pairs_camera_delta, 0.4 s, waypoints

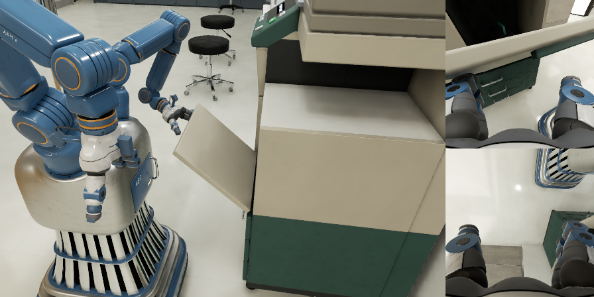R -201 63 608, -1 84 54, 15 -54 83, 115, tips 0 -72 116, 15 70 117, -15 70 117. L -144 -100 1380, 78 58 -24, -54 44 -71, 115, tips 0 72 116, 13 -70 117, -15 -71 118. Camera 1330, 1 -84 -54

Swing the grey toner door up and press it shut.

R: position x=+0 y=+0 z=+0 | L: position x=+86 y=-52 z=-50 rotation rx=+0.2 ry=+0.9 rz=-0.1 thumb thumb_x=+0 thumb_y=-1 thumb_z=+0 index index_x=+7 index_y=-2 index_z=+0 middle middle_x=+0 middle_y=+0 middle_z=+0
